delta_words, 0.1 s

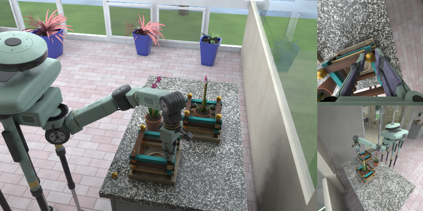R 49 802 774, 0 100 -1, -54 0 -84, 23. Base. Camera 967, 0 59 81, 100 0 0

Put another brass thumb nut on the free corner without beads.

R down 3 cw 28 close 22 B500500500
